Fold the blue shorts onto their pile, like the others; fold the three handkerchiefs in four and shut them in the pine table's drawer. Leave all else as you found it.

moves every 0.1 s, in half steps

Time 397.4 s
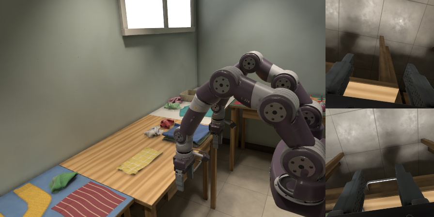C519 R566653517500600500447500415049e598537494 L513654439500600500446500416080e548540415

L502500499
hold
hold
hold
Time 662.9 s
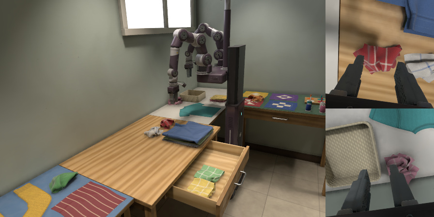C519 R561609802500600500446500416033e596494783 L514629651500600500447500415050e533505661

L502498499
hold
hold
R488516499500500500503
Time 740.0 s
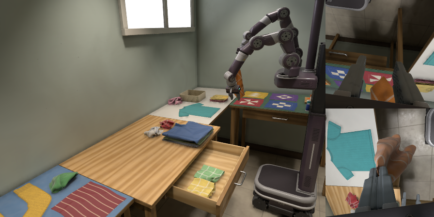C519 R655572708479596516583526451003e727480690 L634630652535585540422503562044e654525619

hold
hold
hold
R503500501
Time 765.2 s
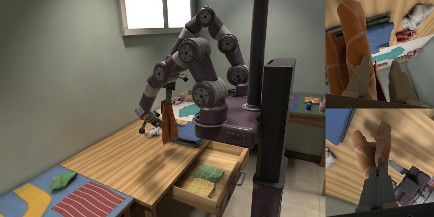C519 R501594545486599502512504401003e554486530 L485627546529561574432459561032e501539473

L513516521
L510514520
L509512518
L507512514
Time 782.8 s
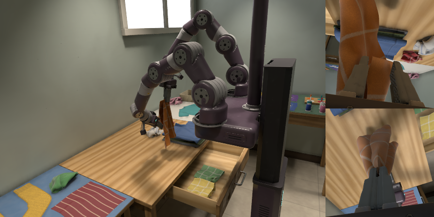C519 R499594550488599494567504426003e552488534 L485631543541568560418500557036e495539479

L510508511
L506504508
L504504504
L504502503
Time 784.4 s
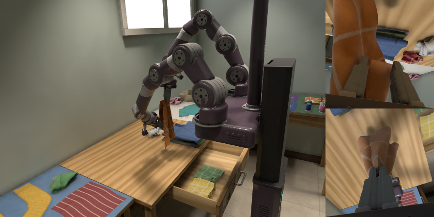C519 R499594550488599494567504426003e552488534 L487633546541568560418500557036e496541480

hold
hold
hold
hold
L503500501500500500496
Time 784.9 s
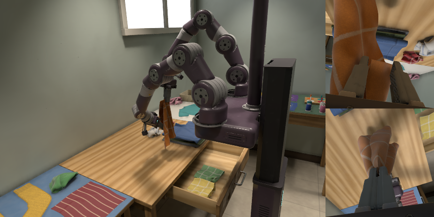C519 R499594550488599494567504426003e552488534 L487633546541568560418500557036e496541480

L504502504500500500486
L504504504
L502504504
hold
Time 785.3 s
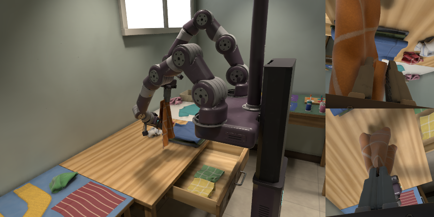C519 R499594550488599494567504426003e552488534 L487634547541568560418500557022e496542481

L503498501
L502498499500500500490
L502498499500500500490
L502498499500500500494
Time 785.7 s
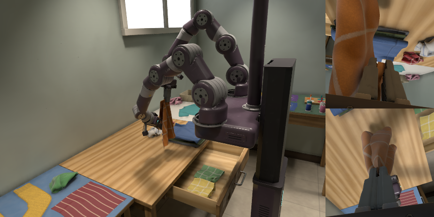C519 R499594550488599494567504426003e552488534 L487634547542568560418500557010e496542481

L502498499500500500494
L501498497500500500495
L501498497500500500495
hold
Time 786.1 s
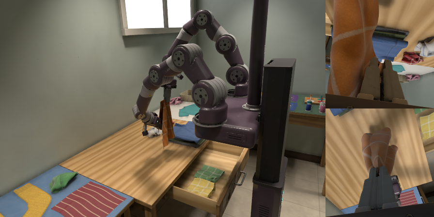C519 R499594550488599494567504426003e552488534 L487634547542568560418500557008e496542481

hold
hold
hold
hold
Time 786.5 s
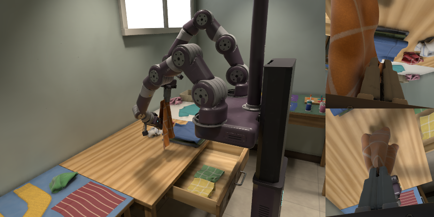C519 R499594550488599494567504426003e552488534 L487634547542568560418500557008e496542481

L502498499
hold
hold
hold
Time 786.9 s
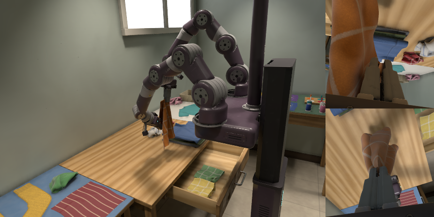C519 R499594550488599494567504426003e552488534 L487634547542568560418500557008e496542481

hold
hold
hold
hold
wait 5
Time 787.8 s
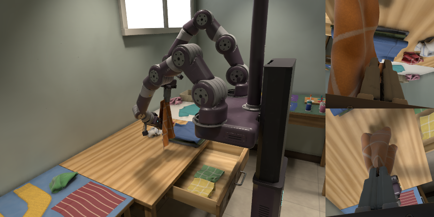C519 R499594550488599494567504426003e552488534 L487634547542568560418500557008e496542481

hold
hold
hold
hold
R500500496502498499500 L496498487497500504500
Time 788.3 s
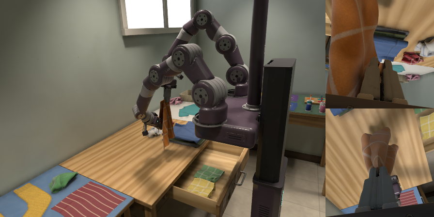C519 R499594550488599494567504426003e552488534 L487634547542568560418500557008e496542481

R498502492502496499500 L491496473494500505500
R498502487502494499500 L484494459488498508500
R496504484503492496500 L479494450485498510500
R496506482503492496500 L479492445485500510500
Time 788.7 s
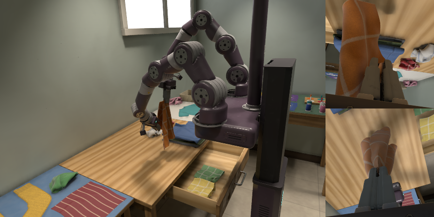C519 R498595548489599494570504428003e550489533 L484633541538574556417500556008e496537478

R496508484503492496500 L479490444483500511500
R496508484503492496500 L479488445483500511500
R496508482501492497500 L480486447483500511500
R496510482501492497500 L480484447481500512500
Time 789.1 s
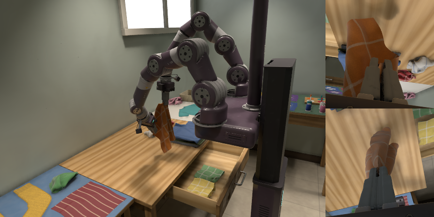C519 R496597544493600496574503433003e547490532 L479631527530583547417499555008e496530473

R496510482504492498500 L482484446481498512500
R495510480504494498500 L481480445479498513500
R494512479501494497500 L480476443478500513500
R494514479501492497500 L481474445476500514500
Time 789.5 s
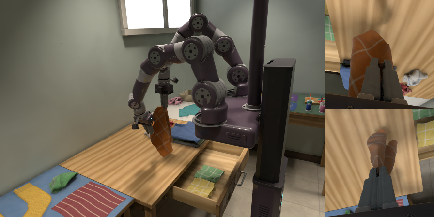C519 R495600540495600497577502437003e544492530 L475628517523590536416499554008e498521470

R494514479501492497500 L484472445476500514500
R495512480501494497500 L485468447476500514500
R496512479502494499500 L487468451476498514500
R496512484502494499500 L487470457476498514500
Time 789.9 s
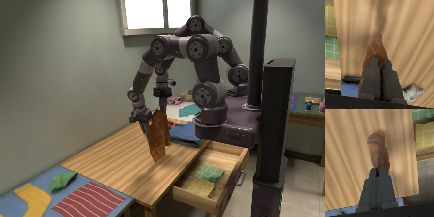C519 R493604535497600498581501441003e541494527 L470621504511598519416500554008e502513467

R497512486501494497500 L490472462476500514500
R497510486501496497500 L493472468476500514500
R498508487502496499500 L494472470478500513500
R498508487 L495472471478500513500
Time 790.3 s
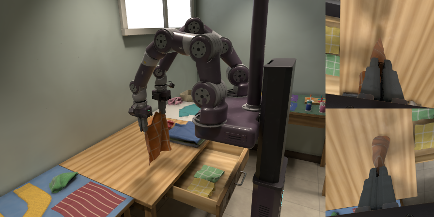C519 R492606532499600500583500444003e538496526 L468615497501600502416500554008e506507466

R499508489500498500500 L494474474476500514500
R498506492500498500500 L495474480478500513500
R499506494500498500500 L497478486481500512500
R500504496500498500500 L499484489487500509500
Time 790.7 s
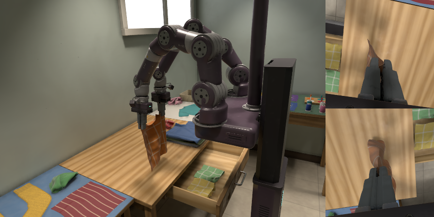C519 R491608531499600500584500445003e537498525 L466610492491599487416500554008e509505467

R501500497500498500500 L499488494492500506500
L501492497495500503500
hold
R502500499
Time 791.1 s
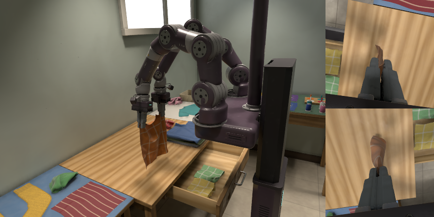C519 R491608530500600500584500446003e537498525 L466608491489598482415500553008e510504468

hold
hold
hold
L504500498
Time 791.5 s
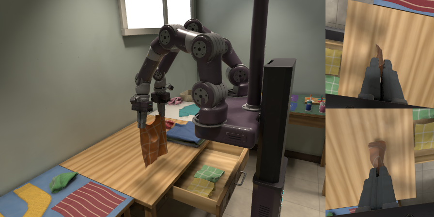C519 R491609530500600500584500446003e536498525 L466608491489598482416500554008e510504468

L504500500
hold
hold
hold
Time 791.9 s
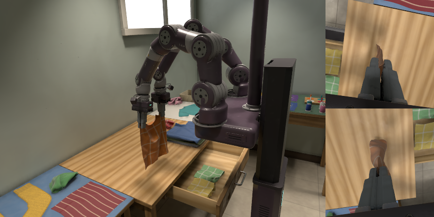C519 R491609530500600500584500446003e536498525 L466609491489598482416500554008e510504468

hold
hold
hold
hold
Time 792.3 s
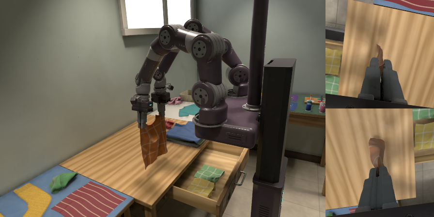C519 R491609530500600500584500446003e536498525 L466609491489598482416500554008e510504468

hold
hold
hold
hold
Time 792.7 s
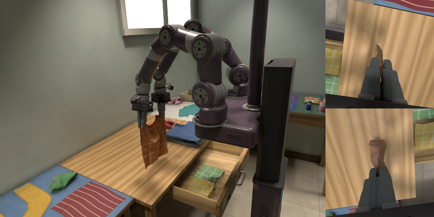C519 R491609530500600500584500446003e536498525 L466609491489598482416500554008e510504468

hold
hold
hold
hold
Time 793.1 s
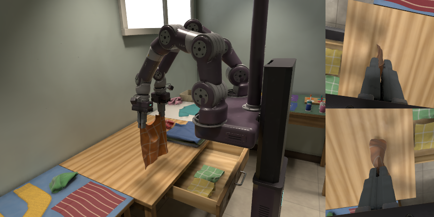C519 R491609530500600500584500446003e536498525 L466609491489598482416500554008e510504468

hold
hold
hold
R496498504502500499500 L494498501499500503500
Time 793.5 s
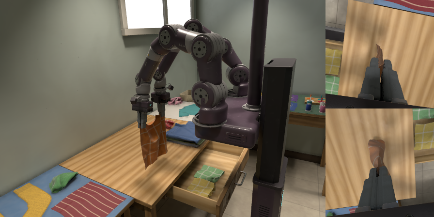C519 R491609530500600500584500446003e536498525 L466609491489598482416500554008e510504468

R487498511506500499500 L485498505498500505500
R480498519509500500500 L473498509499500507500
R473498522512500501500 L466498513498500510500
R470498524512500501500 L462498514496500511500
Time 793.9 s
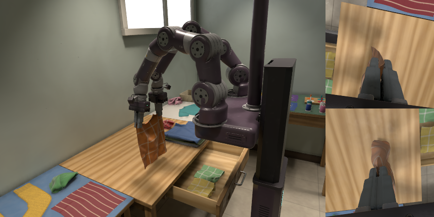C519 R486609534500600506584503446003e534500525 L461609493485597481416497553008e508506470

R470498524513500503500 L463498516496500511500
R470498526513500503500 L466498517498500510500
R472500525510500502500 L466498517499500512500
R471502523510500502500 L466500517499500512500
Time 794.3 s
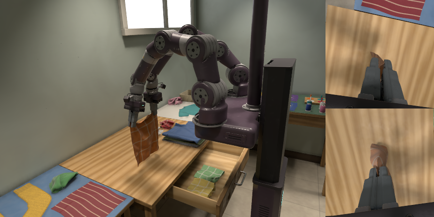C519 R479609540500599514584508446003e530504525 L452609497477595479416492554008e505509473

R470500524511500504500 L469502518500500509500
R473502522509500504500 L471502519500500509500
R478502518508502503500 L474502515
R484500513505500502500 L483502511500500504500
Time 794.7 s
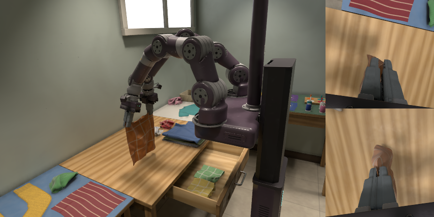C519 R473609545498598520583512446003e527508526 L445609501472594478416488553008e502513476

R489500510504500503500 L490500507500500504500
R496500504503500501500 L496498504
L500498500501500502500
L502498499
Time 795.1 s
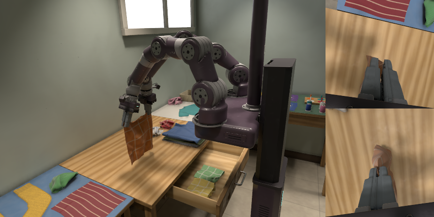C519 R471610546498598522583514447003e526509526 L443610502471593478417486553008e501514477

R503498501
R503498501
hold
hold
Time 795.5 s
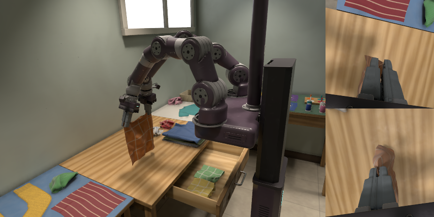C519 R471610546498598522584514447003e526509526 L443610502471593478417486553008e501514477

hold
hold
hold
hold
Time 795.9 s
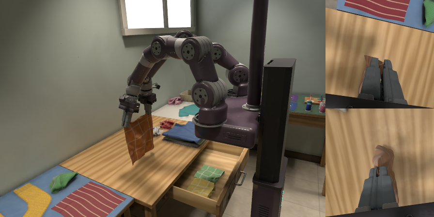C519 R471610546498598522584514447003e526509526 L443610502471593478417486553008e501514477

hold
hold
hold
hold
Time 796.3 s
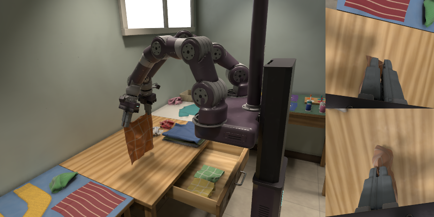C519 R471610546498598522584514447003e526509526 L443610502471593478417486553008e501514477

hold
hold
hold
hold
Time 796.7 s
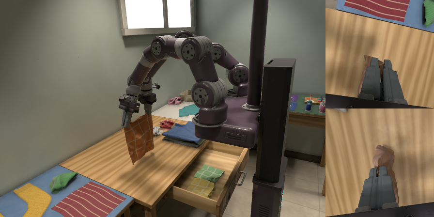C519 R471610546498598522584514447003e526509526 L443610502471593478417486553008e501514477

hold
R489498514502500504500 L489498514501500502500
R473500531503500505500 L473500531503500505500
R460504549504500507500 L460504545504500507500
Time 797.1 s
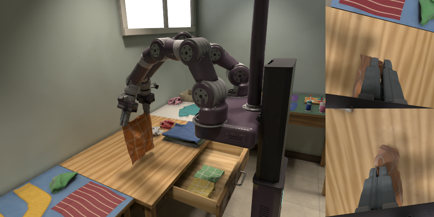C519 R467610550496597523583516447003e525511528 L439610506469593479417484553008e499516479

R454508556505500511500 L453508553506500508500
R460510549508500512500 L459510547507500510500
R470512538507500510500 L470512535508500512500
R485516519506500508500 L485516519505502511500
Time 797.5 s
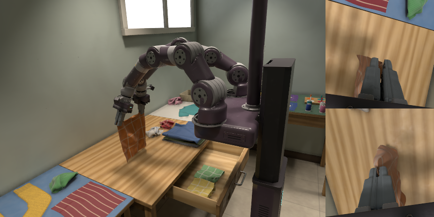C519 R459613560490596527582523447003e522518532 L430613515463591483418476552008e495523484

R496520506504498507500 L496520506504502507500
R504526498 L504526500
R507534496501500502500 L507534496
R508534494 L508534494
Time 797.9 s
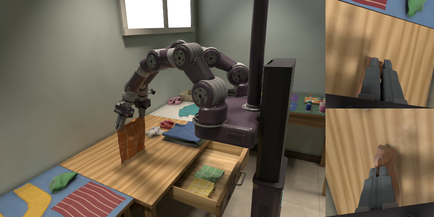C519 R460620560488595528582526448003e520521532 L431620515461591484419474552008e495527485

R509528491499500498500 L509528491499500498500
R513522482 L515522481498500496500
R519520475498500496500 L518520473498500496500
R521518467498500496500 L521518467498500496500
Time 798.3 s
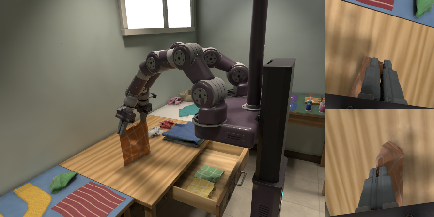C519 R462626556490596527582523448003e519523531 L434625511463591483418477552008e494529484

R522516464498500496500 L522516464498500496500
R525518465496500496500 L522518464497500495500
R526520467495500494500 L523520466495498494500
R527522469496500493500 L526522467495498494500
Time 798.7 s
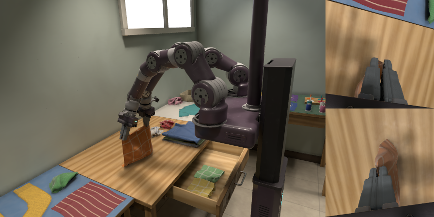C519 R467630548494597525583519447003e519524528 L438630504467592480417481552008e495528482

R529524468496500493500 L528524466495500494500
R530524467495500494500 L530524467495500494500
R533524468494500492500 L533526468496500491500
R535524471494500492500 L533524472496500491500
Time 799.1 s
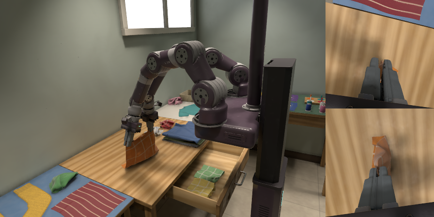C519 R473636541499598521584512446003e518525525 L445636497472593477416488553008e495529480

R534524474495500494500 L535524471495500494500
R535524476496500493500 L536524473495500494500
R538524477496500493500 L537522475496500493500
R538524477495500494500 L538524477496500493500
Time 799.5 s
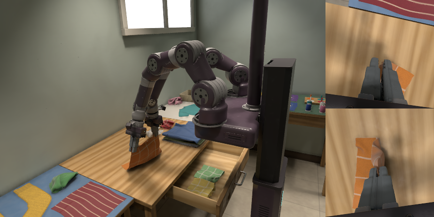C519 R480642536504598518584506446003e518527523 L452641491477594474416494554008e496530480

R538524477495500494500 L536524478495500494500
R534520479496500493500 L534522479495500494500
R529518481497500495500 L529516481497500495500
R522514487 L522512487498500496500
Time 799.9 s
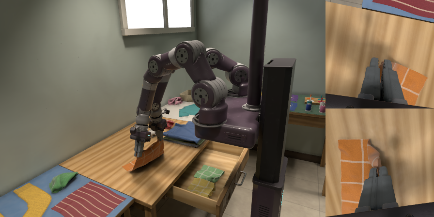C519 R486646532508598516584502446003e517529521 L458646487481594472416499554008e496532480

R516508492496500497500 L515508490
R510502497 L509504496
R506500499
hold
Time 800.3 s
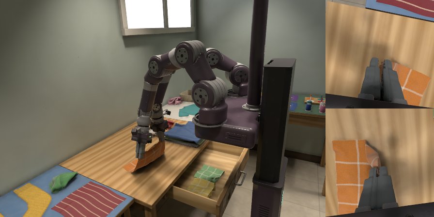C519 R488647531509599514584500446003e517529521 L460647486481594471416500554008e497533480

hold
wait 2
R504506498500502500500 L499504503500502500500
R507514496500506500500 L496510509500506500500
R509520496500508500500 L490514516500510500500
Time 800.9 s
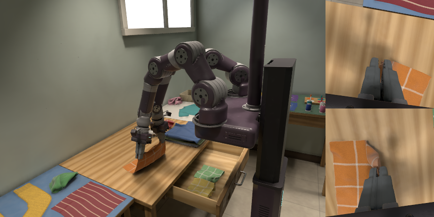C519 R489649530510599514583500444003e517531521 L459649487481594471417500556008e496534481

R507524496501510502500 L487518520500512500500
R507524496500512500500 L486520521500512500500
R505522497500514500500 L483518524501512502500
R501520502500512500500 L481518525501512502500
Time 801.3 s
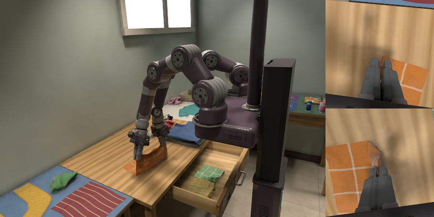C519 R490654530511599513578500437003e516535520 L455653491479594473422501563008e494539483

R496518506498510501500 L479516524501510502500
R488516513497508504500 L477514525501508502500
R483514520497508504500 L478512527503508501500
R478512522497508504500e496512513 L476512528502510499500e492530506
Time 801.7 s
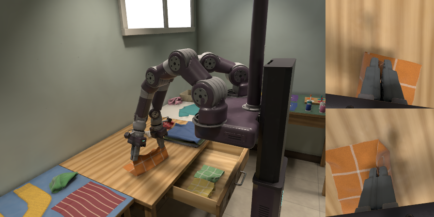C519 R487659533511599511573500431003e514540523 L449657498477594475427500569008e492545486

R478512522499508503500e490520521 L475512526500508500500
R481514521499506503500 L479516524501506502500
R484514517497502504500 L479516524
R487512515497500504500 L479518521
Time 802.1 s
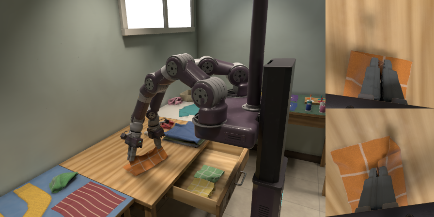C519 R482662537509599509570500429003e513544527 L444661503476594476430500571008e490552488

R487510515497500504500 L483518520
R489512514497500504500 L483520520
R488512513497500504500 L483520520
R490510512497500504500 L484520517
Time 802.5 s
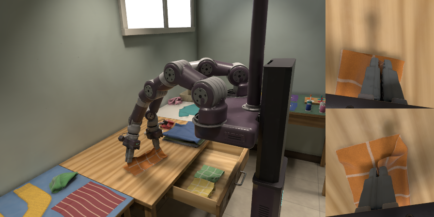C519 R479665540507600507570500429003e513548530 L440666508476594476430500571008e488560490

R491508509497500504500 L487518515500500500500
R491506509496502502500 L487516515
R494506510496502500500 L487516515500500500500
R493506508496500502500 L488518513497502499500
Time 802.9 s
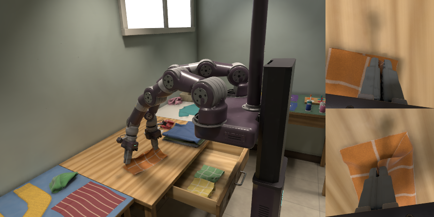C519 R477667542506600504570499428003e513551532 L437670511477594475430501571008e487568491

R495506507496500502500 L490518512
R495504507 L494516510500500500500
R496504504497500499500 L495512507500500500500
R499502503 L496508504
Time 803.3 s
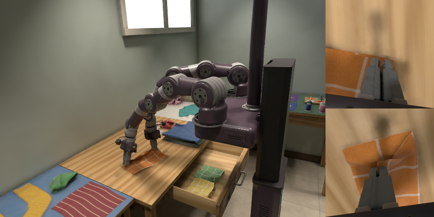C519 R476668544506600502570497428003e513554534 L434674513477594474430503571008e487576491

R501500502498500501500 L499504503500500500500
Le495504503
R502498499
hold
